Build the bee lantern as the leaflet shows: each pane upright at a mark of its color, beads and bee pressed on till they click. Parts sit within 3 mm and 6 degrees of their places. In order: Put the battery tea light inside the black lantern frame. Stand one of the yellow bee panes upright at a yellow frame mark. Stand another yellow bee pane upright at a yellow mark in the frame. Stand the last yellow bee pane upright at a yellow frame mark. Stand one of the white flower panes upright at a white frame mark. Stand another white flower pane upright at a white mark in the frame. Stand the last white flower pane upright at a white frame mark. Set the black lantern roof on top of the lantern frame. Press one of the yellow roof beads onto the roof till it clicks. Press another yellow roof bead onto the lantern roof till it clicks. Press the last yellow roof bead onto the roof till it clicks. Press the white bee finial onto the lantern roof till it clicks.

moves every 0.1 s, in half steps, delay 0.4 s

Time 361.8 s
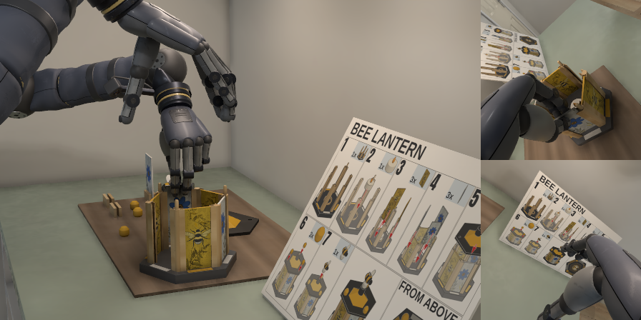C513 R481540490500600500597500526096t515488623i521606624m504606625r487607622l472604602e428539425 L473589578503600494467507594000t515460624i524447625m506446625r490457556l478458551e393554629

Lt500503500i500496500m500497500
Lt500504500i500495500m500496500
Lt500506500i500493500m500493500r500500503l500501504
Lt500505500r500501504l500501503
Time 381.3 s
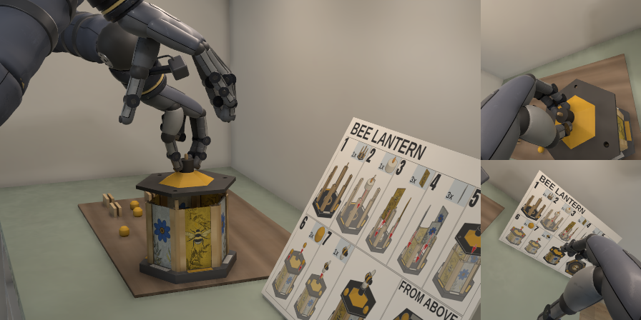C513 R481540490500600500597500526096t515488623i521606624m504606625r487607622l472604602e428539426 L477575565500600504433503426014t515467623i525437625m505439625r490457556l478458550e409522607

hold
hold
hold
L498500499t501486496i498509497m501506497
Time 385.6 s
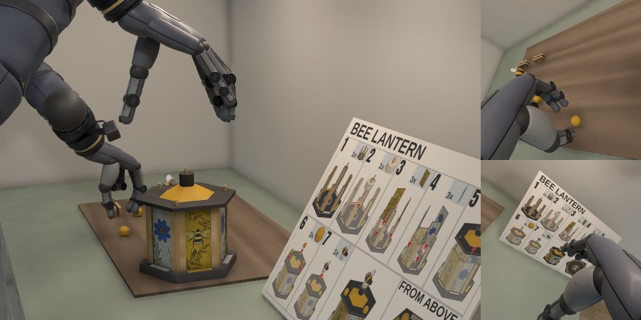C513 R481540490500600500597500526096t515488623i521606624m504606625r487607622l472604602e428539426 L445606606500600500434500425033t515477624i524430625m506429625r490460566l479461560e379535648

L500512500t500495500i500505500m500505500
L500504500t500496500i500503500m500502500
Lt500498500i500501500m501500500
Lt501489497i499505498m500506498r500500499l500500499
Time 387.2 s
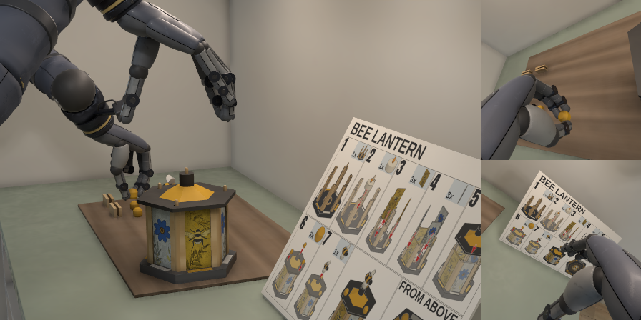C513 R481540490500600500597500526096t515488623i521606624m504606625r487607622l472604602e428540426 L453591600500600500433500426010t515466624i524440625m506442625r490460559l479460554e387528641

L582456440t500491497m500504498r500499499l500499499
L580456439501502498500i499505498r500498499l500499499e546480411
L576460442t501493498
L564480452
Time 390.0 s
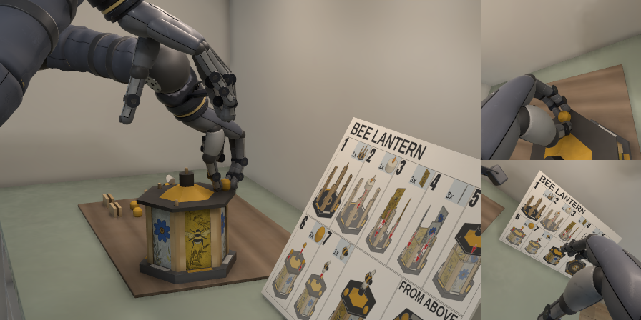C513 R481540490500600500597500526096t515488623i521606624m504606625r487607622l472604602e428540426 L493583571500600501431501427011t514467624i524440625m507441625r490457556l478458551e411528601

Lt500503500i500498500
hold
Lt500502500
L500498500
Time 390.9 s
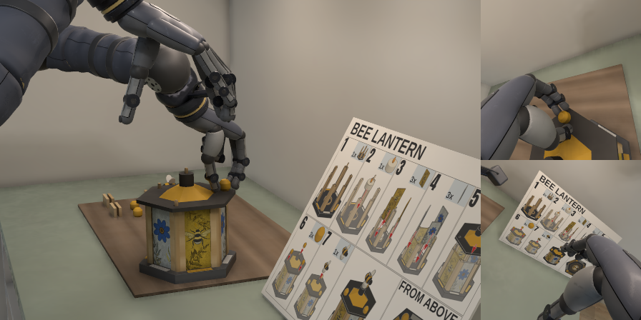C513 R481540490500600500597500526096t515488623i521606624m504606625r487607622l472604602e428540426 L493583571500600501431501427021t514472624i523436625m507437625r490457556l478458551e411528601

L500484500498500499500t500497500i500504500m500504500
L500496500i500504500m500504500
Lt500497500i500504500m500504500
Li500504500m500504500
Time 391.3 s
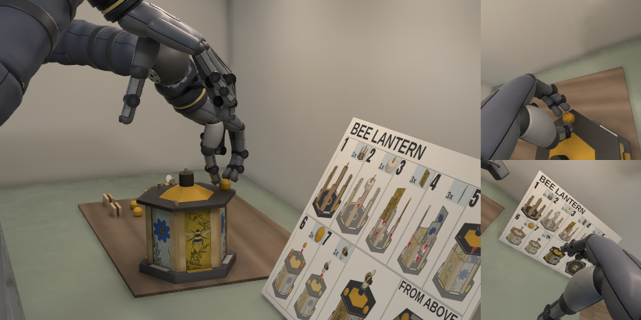C513 R481540490500600500597500526096t515488623i521606624m504606625r487607622l472604602e428539426 L493578571500600501431501427015t515469624i524439625m507440625r490460565l479461560e411525602

L500508500t500497500i500504500m500504500
L498514499i500505500m500505500
L498520499t500497500i500505500
L501524498t500497501
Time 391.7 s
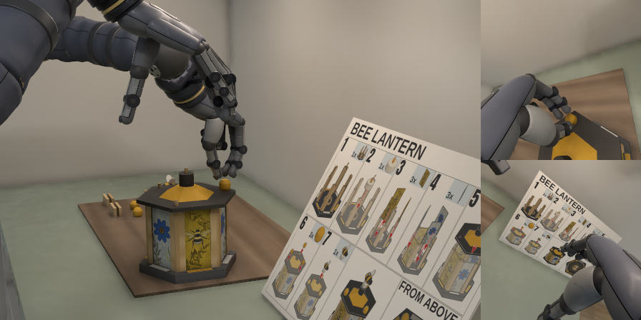C513 R481540490500600500597500526096t515488623i521606624m504606625r487607622l472604602e428539425 L493578571500600500431500427007t515466624i524444625m507445625r490460566l479461560e411525602

L500528496499500502500t500497501
L500534496t501493498i498503499m500501500r500500499l500500499
Lt501494497l500500498
Lr500500498
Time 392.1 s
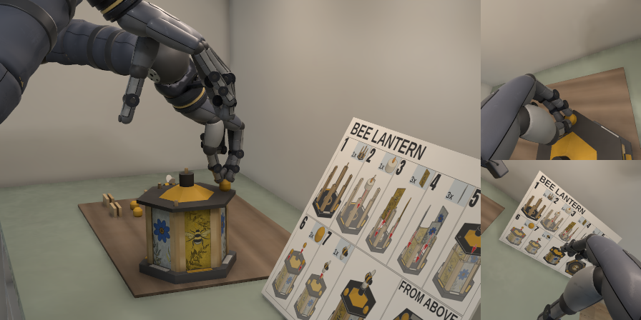C513 R480540491500600500597500526096t515488623i521606624m504606625r487607622l472604602e428539426 L493580571501600500432501427000t515464624i524449626m506450624r490460566l479461560e411526602

hold
L498532493
L498530493
L498520493
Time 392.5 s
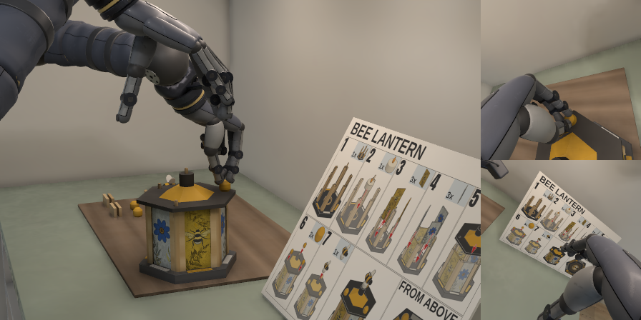C513 R480540490500600500597499526096t515488623i521606624m504606625r487607622l472604602e428539425 L493580571501600500432501427000t515464624i524448626m506451623r490460565l478461558e411527602

L498506495t501495499i500502499l500499499
L497484497t500499500i500501500l500500499
L492466503499502502500t500502500i499500500m500500499l500500501
L479472526500502500500t500505500i500497500m500497499l500501501
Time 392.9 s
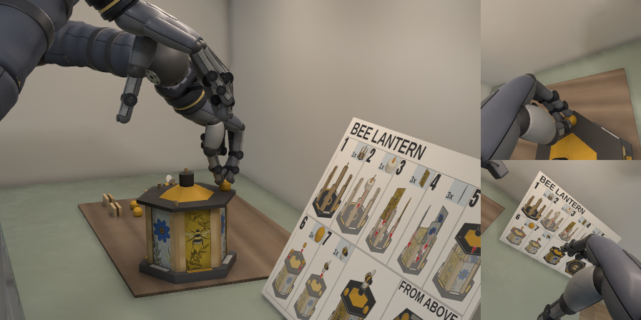C513 R480540490500600500597500526096t515488623i521606624m504606625r487607622l472604602e428539425 L493580571501600500432501427000t515464624i524448626m506451623r490460564l478461558e411527602

L465496551500504500500t500513501i500487500m500485501r500500501e480488563
L453518572500504500500t500514501i501481501m500480502r500500502l501500501e466498586
L446524582500504500500t500509501i500485500e453502598
L442528587500506500500m500491501e447508597
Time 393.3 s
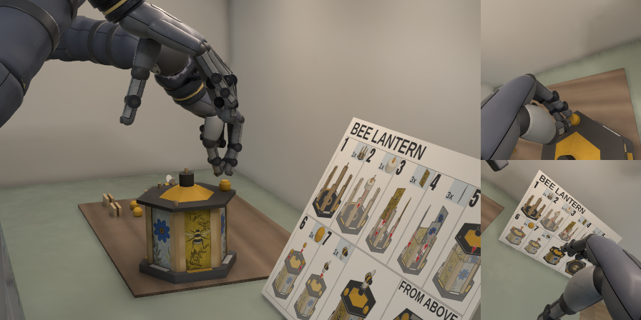C513 R481541490500600500597500526096t515488623i521606624m504606625r487607622l472604602e428539425 L491576573500600500431500428000t515464624i523448626m506451623r490460564l478461558e410524606

L442526587500506500500e444510590
L441528584499504502500e438506583
L441528584499504502500
L441530586500506500500
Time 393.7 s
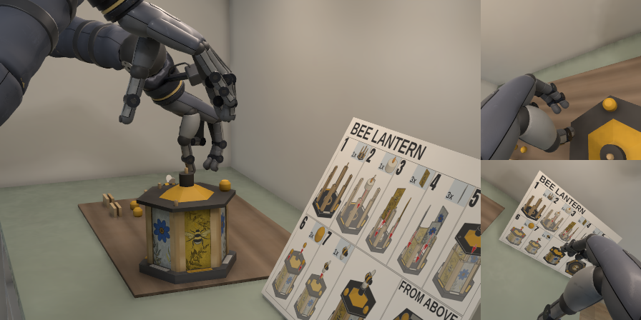C513 R481540490500600500597500526096t515488623i521606624m504606625r487607622l472604602e428540426 L480580590500600500428501430031t515477625i524430626m506431625r490460566l479461559e400524625

L442528587500506500500
L442528587499504502500
L441526586500504500500e419508554
L441528584500506500500e417502547
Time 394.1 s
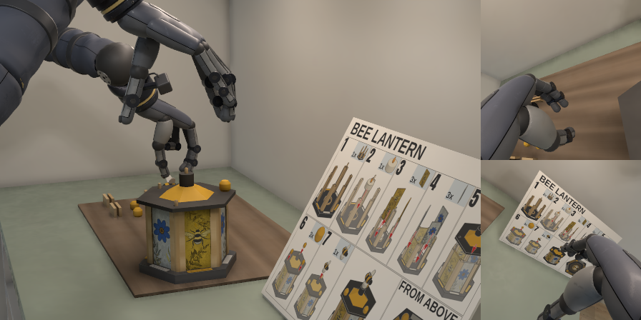C513 R481540490500600500597500526096t515488623i521606624m504606625r487607622l472604602e428539426 L467586608500600500426500433032t515477625i524430626m506430625r490460566l479461559e385527643

L445530581500506500500
L455542566500504500500
L469550546500504500500
L484548524
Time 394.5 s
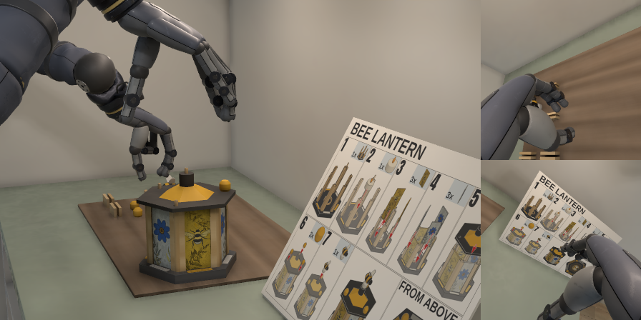C513 R481540490500600500597500526096t515488623i521606624m504606625r487607622l472604602e428539426 L454592627500600500423500436032t515477625i524430626m506430625r490460566l479461559e368529655

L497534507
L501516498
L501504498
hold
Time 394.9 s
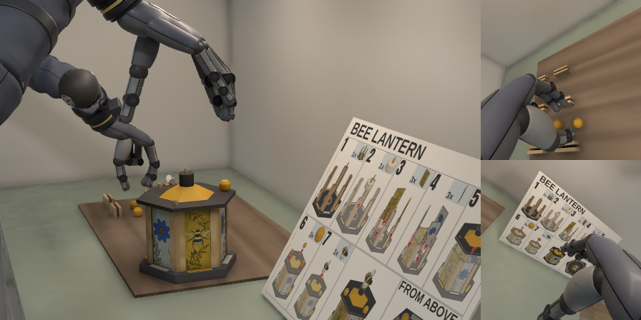C513 R481540491500600500597500526096t515488623i521606624m504606625r487607622l472604602e428540426 L447602638500600500421500438032t515477625i524430626m506430625r490460566l479461559e357532659

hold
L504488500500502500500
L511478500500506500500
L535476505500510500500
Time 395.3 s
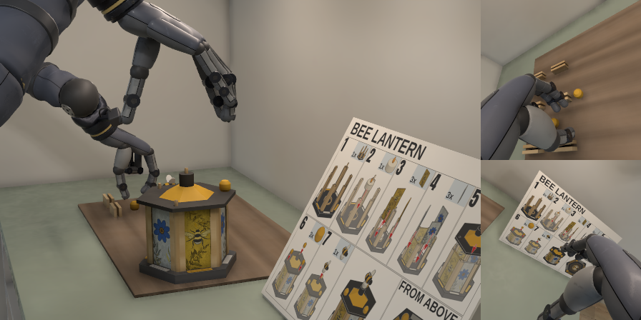C513 R481540490500600500597500526096t515488623i521606624m504606625r487607622l472604602e428540426 L447604637500600500421500438032t515477625i524430626m506430625r490460566l479461559e358533659

L557484509500514500500
L561498509502514501500e541494484
L549510506502512501500
L526520504500508500500
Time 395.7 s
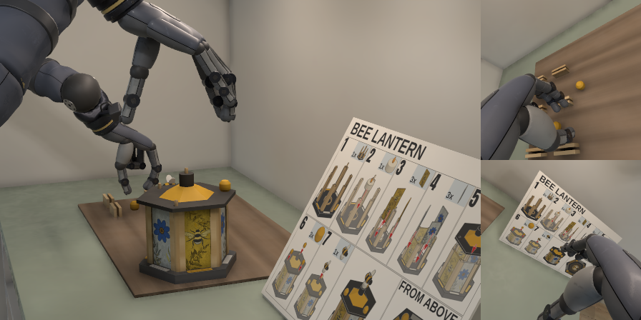C513 R481540490500600500597500526096t515488623i521606624m504606625r487607622l472604602e428540426 L450601638500600500419500442032t515477625i524430626m506430625r490460566l479461559e359532658

L506524500
L499516502
hold
hold
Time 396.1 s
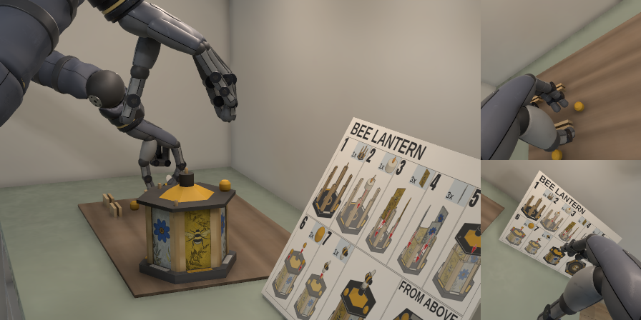C513 R481541490500600500597500526096t515488623i521606624m504606625r487607622l472604602e428539426 L461602639499600500414500449032t515477625i524430626m506430625r490460566l479461559e366532655

hold
L501492498
L504484500
L518476503500502500500
L531478503
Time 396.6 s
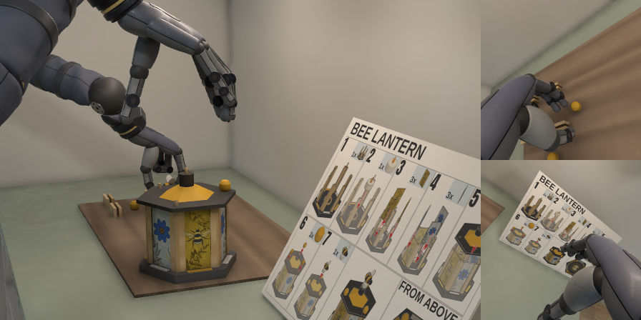C513 R481540490500600500597500526096t515488623i521606624m504606625r487607622l472604602e428539426 L461604640500600500414500449032t515477625i524430626m506430625r490460566l479461559e366533655

L532496502500502500500
L523514501
L513522501
L504518501
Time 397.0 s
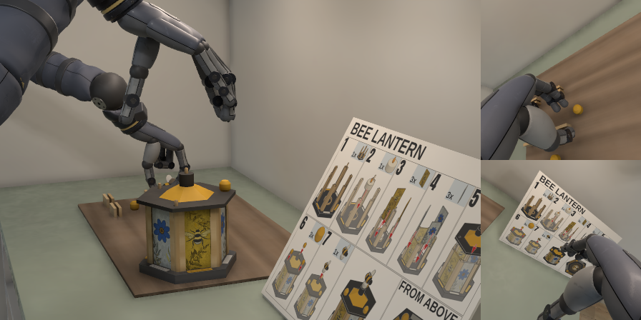C513 R481540490500600500597500526096t515488623i521606624m504606625r487607622l472604602e428539426 L463601640500600500413500450032t515477625i524430626m506430625r490460566l479461559e369532654

L500510500
hold
hold
hold
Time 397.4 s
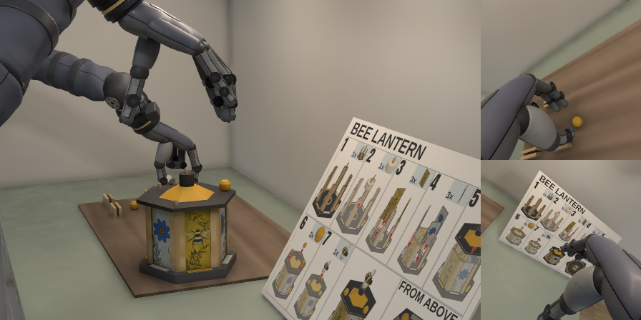C513 R481540490500600500597500526096t515488623i521606624m504606625r487607622l472604602e428539426 L468603640500600500413500450032t515477625i524430626m506430625r490460566l479461559e372534652

L497508501
L497520501e505502498
L500536500
L500542500t500494500i500505500m500504500
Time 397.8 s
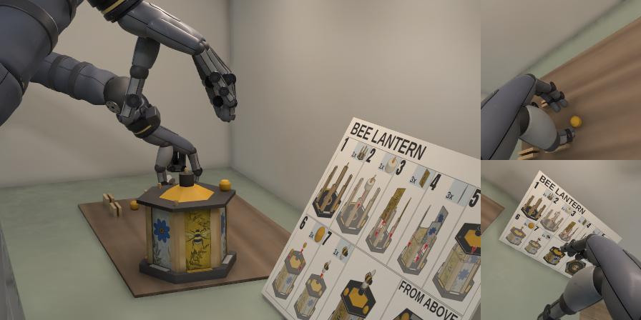C513 R481540490500600500597500526096t515488623i521606624m504606625r487607622l472604602e428539426 L468604640500600500413500450032t515477625i524430626m506430625r490460566l479461559e372534652

L500538500t500493500i500506500m500505500
L500526500i500506500m500505500
L500512500t500495500i500506500m500505500
Lt500496500m500505500
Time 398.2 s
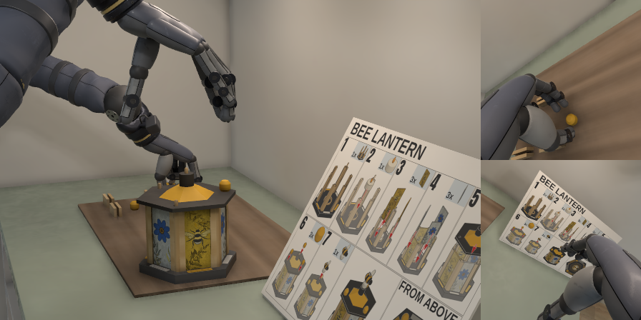C513 R481540490500600500597500526096t515488623i521606624m504606625r487607622l472604602e428540426 L467611640500600500413500450030t515476625i524431626m506430625r490460566l479461559e373537652

Lt501489497i499506498m500505498r500500499
L500504500t502474490i498512495m499511495r500500497l500499498
Lt500498499i500501500m500501500r500500501l500500501
L500500500t500499500i500501500r500500501l500500501
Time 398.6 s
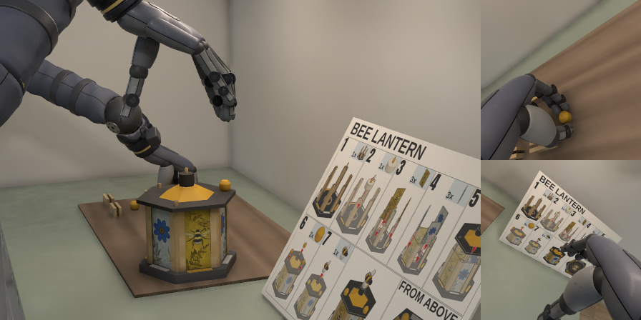C513 R481540490500600500597500526096t515488623i521606624m504606625r487607622l472604602e428540426 L467614640500600500413500450017t515469625i524438626m506437625r490460566l479461559e373538651

L500488500t501491497i499505498m500504498r500499500l501500500
L500474496t502480493i499509497m500509496r500500497l501500497
L499456474500502500500t502482493i499508497m500508496r500500497
L497446447t501486496i499507498m500506498r500500497l501500497
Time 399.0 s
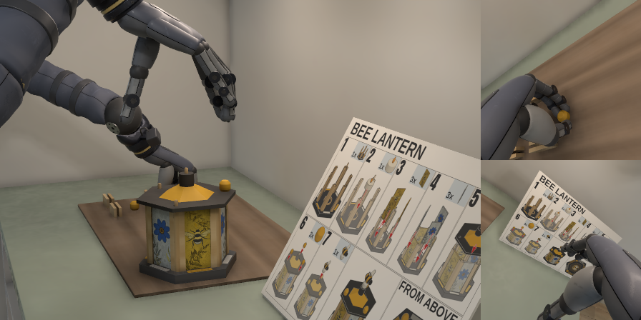C513 R481540490500600500597500526096t515488623i521606624m504606625r487607622l472604602e428540426 L467614640500600500413500450012t515467624i524439625m506439625r490460566l479461559e373538651

L496442421r500500497l501500497e516474491
L495444408e522470487
L497444402500502500500t501488496r500500497l500500498e528472483
L497446404t501491497i499505498m500504498l500500498e535476475
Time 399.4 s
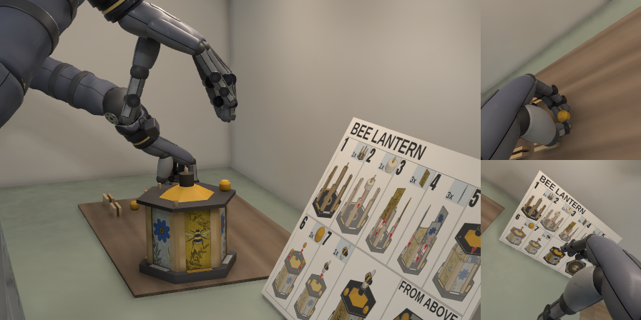C513 R481540491500600500597500526096t515488623i521606624m504606625r487607622l472604602e428540426 L467606635500600500413500451010t515464623i524440625m507440624r490460562l479461556e373535652

L497444404t501494498i499504499m500503499r500499497e540474470
L495444403t500495498i499503499m500502499l500499498e538474470
L495444403l500499499e539474466
L497444402500502500500t500494498m500503499r499499499e541472460
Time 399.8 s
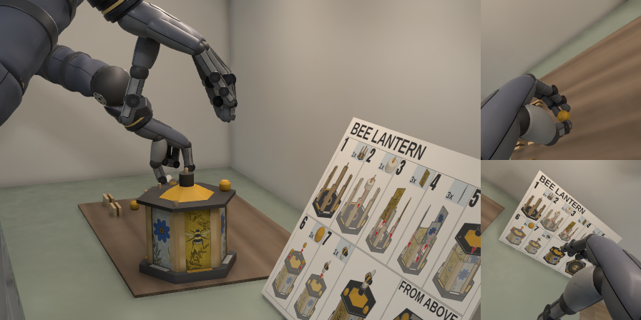C513 R481540490500600500597500526096t515488623i521606624m504606625r487607622l472604602e428539426 L467594614500600500412500452010t515465624i524440625m506440625r490460559l479461554e379529648

L497446404t501490497i499505498m499505498l500499499e544470453
L496450411t501486495i499507497m499507497r499499499e540470453
L496462428t502484495i499508498r500499499
L497480447i498508498m500507497r500498499l500499500
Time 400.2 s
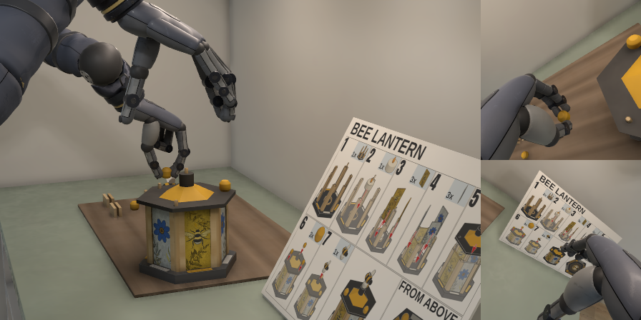C513 R481540490500600500597500526096t515488623i521606624m504606625r487607622l472604602e428539426 L466582593500600500412501452011t515466624i524440625m507439625r490459557l479460552e388523640

L498502471t502482493i498509497m500508496
L500520489t501484495i498509497
L501518498t500487496i499507498m500506498
L500506500t500489496i499506498m500505498
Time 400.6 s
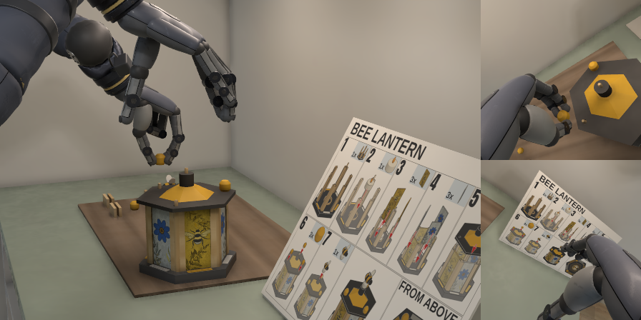C513 R481540490500600500597500526096t515488623i521606624m504606625r487607622l472604602e428539426 L465574577500600500412500452009t516464624i524440625m506440624r490458556l478459551e395519631

Lt500491497i499505498m500504499
Lt499494498i499504499m500503499
L500502500t499496499i499503499m500502499
L500510500500502500500
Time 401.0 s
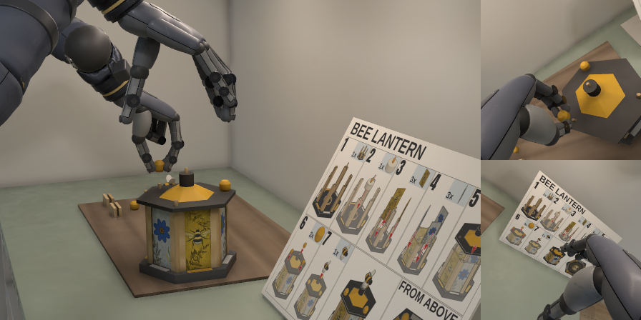C513 R481540490500600500597500526096t515488623i521606624m504606625r487607622l472604602e428539426 L465576576500600500412500452010t516464624i524440625m506440624r490457556l478458551e396520630

L498520499
L498522499
L500522500t500494498
L500520500
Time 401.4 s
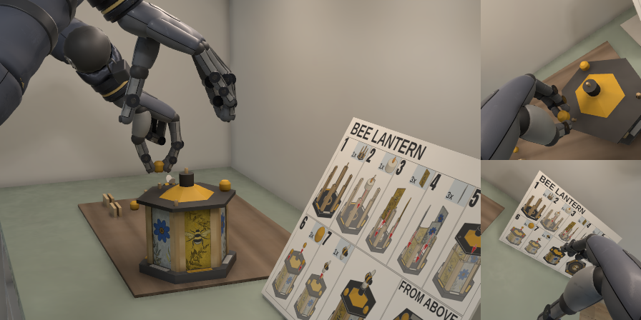C513 R481540490500600500597500526096t515488623i521606624m504606625r487607622l472604602e428539426 L465577576500600500412500453011t515466624i524440625m506440625r490457556l478458551e396521630

L500518500t500493498
Lt501492498i499504499m500504499
Lt501489497i499506498m500506498
hold
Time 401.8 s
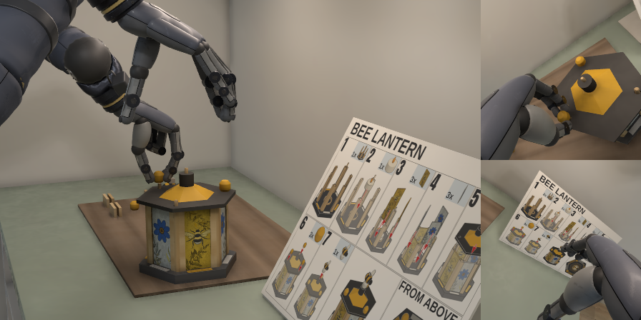C513 R481540490500600500597500526096t515488623i521606624m504606625r487607622l472604602e428539426 L465582576500600500412500453011t515465624i524440625m506440624r490457556l478458551e397524630

Lt500490497m500505498
L500500500t500494498i499504499m500503498
Lt500498500i500501500m500501500
L500502500t500501500i500499500m500499500
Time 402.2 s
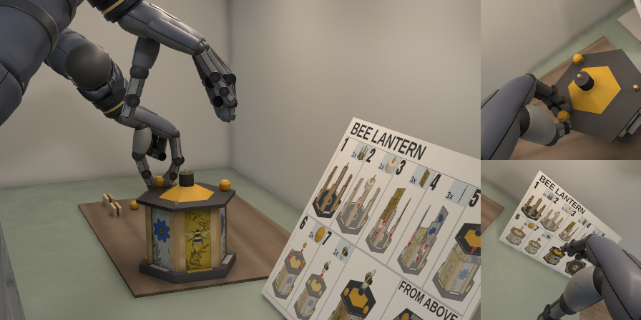C513 R481540490500600500597500526096t515488623i521606624m504606625r487607622l472604602e428539426 L465583576500600500412500453010t515465624i524440625m506440625r490457556l478458551e397524630

Lt500502500i500498500m500498500
Lt500503500i500496500m500497500
Lt500504500i500496500m500496500
hold
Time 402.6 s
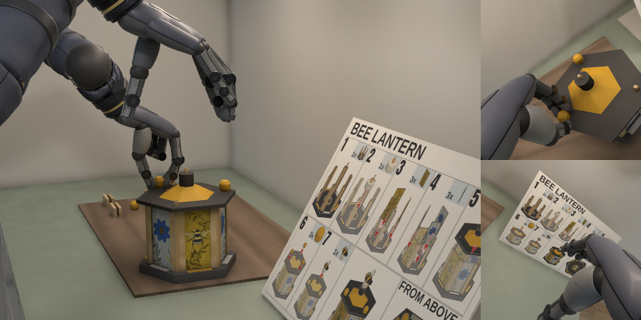C513 R481540490500600500597500526096t515488623i521606624m504606625r487607622l472604602e428539426 L465583576500600500412500453012t515466624i524439625m506439625r490457556l478458551e397524630

Lt500504500m500499500
hold
L498500499
L498496499t500502500
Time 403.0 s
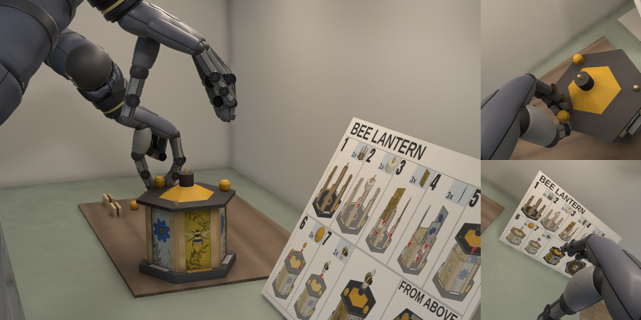C513 R481540490500600500597500526096t515488623i521606624m504606625r487607622l472604602e428539426 L465583576500600500412500453018t515468624i524435625m506435625r490457556l478458551e397524630

L500488500
L501480503t500498500i500503500m501503500r500503510l501503508
L501476503i500504500e498480499
L500476500t500497500i500504500m500504500
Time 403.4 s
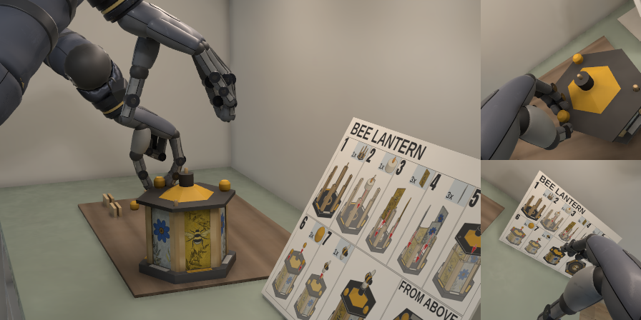C513 R481540490500600500597500526096t515488623i521606624m504606625r487607622l472604602e428539426 L465583575500600500412500453021t515471624i524435625m506435625r490457556l478458551e397524630

L500484500t500497500i500505500m500504500
Li500505500m500504500l500500501
L500500500t500498500i500505500m500504500
L500502500t500497501i500505500m500504501
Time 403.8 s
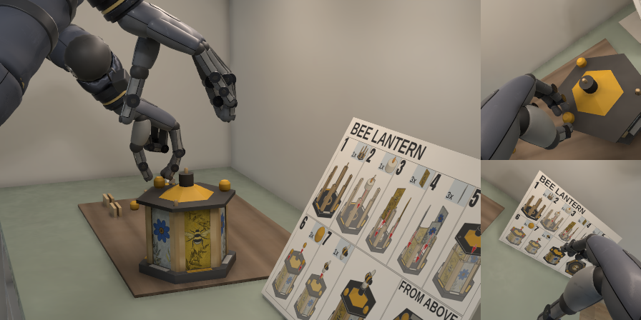C513 R481540490500600500597500526096t515488623i521606624m504606625r487607622l472604602e428539426 L465579576500600500412500453016t515469624i524438625m506438625r490460565l479461559e396521630

L500508500i500505500m500504500
L500516500t500497500i500505500m500505500
L500520500t500495500i500504500m500505500
L498524499t500494500
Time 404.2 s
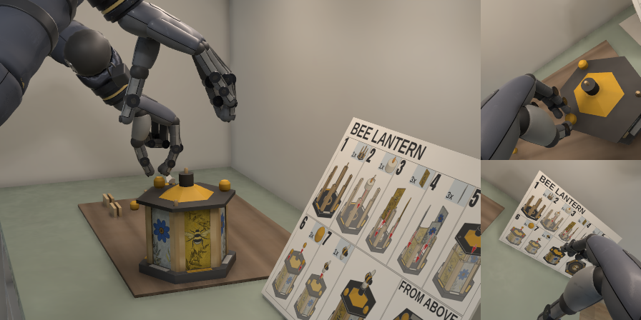C513 R481540490500600500597500526096t515488623i521606624m504606625r487607622l472604602e428539426 L465578576500600500412500453008t515466624i524444625m506443625r490460566l478461560e396521630

L497530497499500502500t500492498i499503499m500502499
L497536497r500500499l501499499
Lr500500498l501499498
L497534497
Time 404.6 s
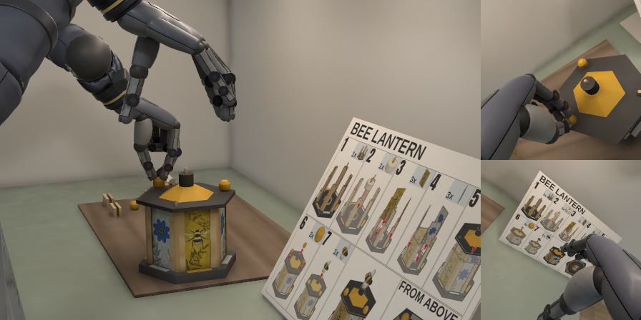C513 R480540491500600500597500526096t515488623i521606624m504606625r487607622l472604602e428539426 L465580576501600500412501453001t515464625i524449626m506448625r490460566l478461560e396522630

hold
L497534497
L497532497
L497522497
L497508497t501495498i499502499m500501500r500500499
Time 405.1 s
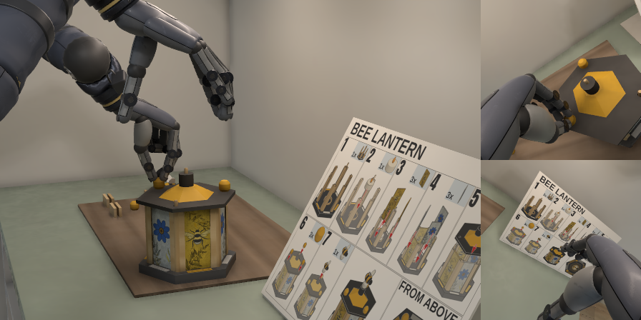C513 R480540490500600500597500526096t515488623i521606624m504606625r487607622l472604602e428540426 L465580576502600500412502453001t515464625i524449625m506447624r490460564l479460558e396523630

L498488499499498504500t500498500i500501500m500501500
L496470505499494502500t500502500i500500499m500500499r500500501
L490472526500490500500t500505501i500498500m500498500r500500501e485480516
L485494550500486500500t500511500i501486500m500488501l500500501
L480516574500480500500t500514500i501483500m500484501r500500501
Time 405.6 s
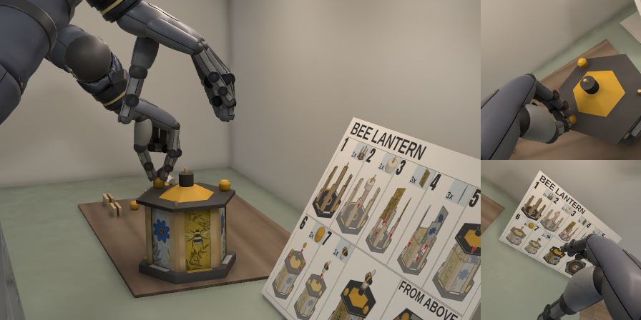C513 R481541490500600500597500526096t515488623i521606624m504606625r487607622l472604602e428540426 L465579576500600500412500452000t515462624i524448625m506447624r490460564l479460558e396522630

L477528587500474500500t500510500i500484500m500486501l500500501
L474532595500472500500i499491500r500500501e456512547
L472532594500472500500r500500501l500501501e455508543
L474530595500472500500m500499500
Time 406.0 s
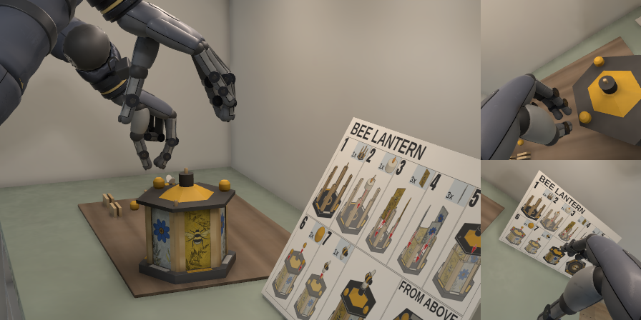C513 R481540490500600500597500526096t515488623i521606624m504606625r487607622l472604602e428539426 L462577585500600500418500443018t515471624i525438625m506438625r490460565l479460558e392521636

L474532595500472500500
L473532597500472500500
L473532597502472501500
L474532595502472501500e457510528
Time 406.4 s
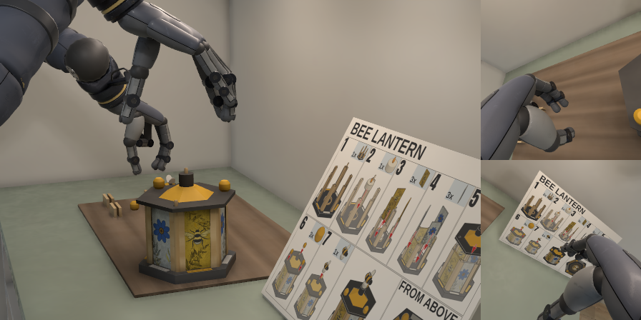C513 R481540490500600500597500526096t515488623i521606624m504606625r487607622l472604602e428540426 L456584606500600500431500427032t515477625i524430625m506430625r490460566l479461559e382524645

L472532594500474500500e458508524
L474532595500472500500e459510523
L475532591500472500500e465514518
L479534576500476500500e477514510
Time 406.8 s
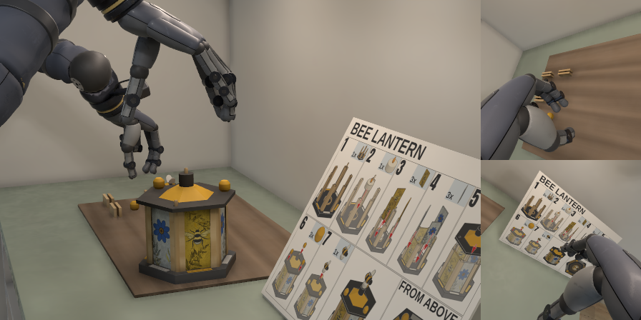C513 R481540490500600500597500526096t515488623i521606624m504606625r487607622l472604602e428539426 L451591627500600500448500415032t515477625i524430625m506430625r490460566l479461560e372528652

L483536554502482501500
L491534529502488501500
L498528510
L500516500
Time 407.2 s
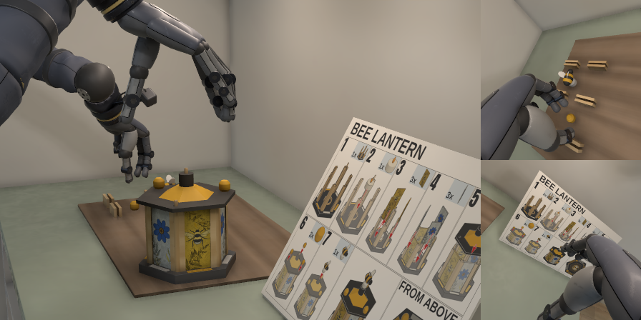C513 R481540490500600500597500526096t515488623i521606624m504606625r487607622l472604602e428539426 L445598646500600499466500406032t515477625i524429625m506430625r490460566l479461560e365530656

L501504498500500500500
hold
hold
L499508497
